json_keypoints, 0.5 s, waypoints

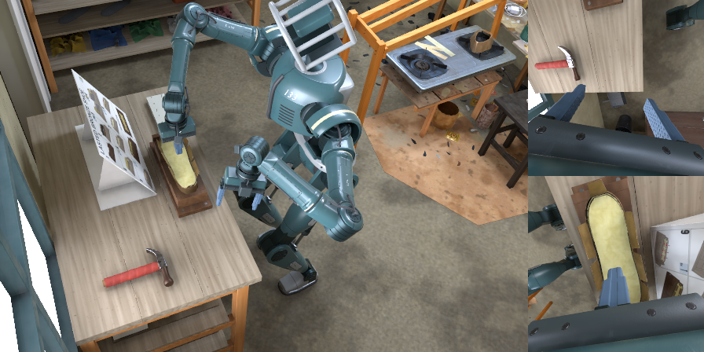R 464 -35 155, 0 0 -100, 100 -1 0, 0. L 395 307 259, 21 -1 -98, -92 35 -19, 92. Base. Camera 763 1140 1476, -30 -57 -77, -91 40 7
{"right": {"points": [463.8, -35.2, 275.5, 453.5, -34.9, 155.5, 473.5, -35.1, 155.4]}, "left": {"points": [370.9, 308.0, 376.7, 343.9, 326.8, 248.3, 447.1, 287.9, 270.2]}, "base": [0.0, 0.0, 0.000]}

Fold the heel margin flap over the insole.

{"right": {"points": [464.6, 52.4, 265.3, 453.7, 51.9, 145.4, 474.1, 51.9, 145.3]}, "left": {"points": [370.8, 308.0, 376.7, 343.9, 326.8, 248.3, 447.0, 287.9, 270.2]}, "base": [-0.1, -0.1, 0.000]}
